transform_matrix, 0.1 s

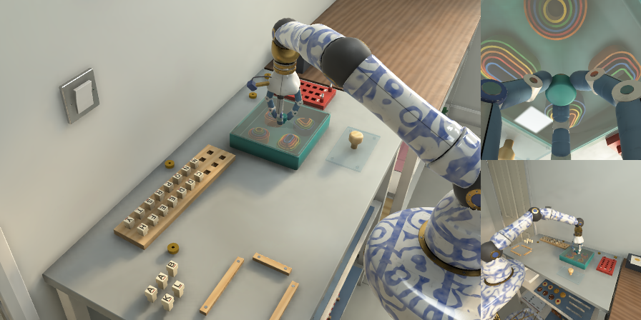R 584 -261 71, -1 0 -100, 26 -97 0, 22, tips 0 -18 146, 16 9 146, -18 11 146. Base. Camera 131 811 864, 37 -68 -64, -87 -49 2
matrix: 0.965 0.261 -0.013 0.584 0.261 -0.965 -0.002 -0.261 -0.014 -0.001 -1.000 0.071; gripper: 0.022; thumb: 0.000 -0.018 0.146; index: 0.016 0.009 0.146; middle: -0.018 0.011 0.146
base: 0.000 0.000 0.000

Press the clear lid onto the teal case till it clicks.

matrix: 0.965 0.261 -0.013 0.584 0.261 -0.965 -0.003 -0.261 -0.014 -0.001 -1.000 0.067; gripper: 0.007; thumb: 0.000 0.007 0.132; index: -0.014 -0.008 0.123; middle: 0.013 -0.009 0.123
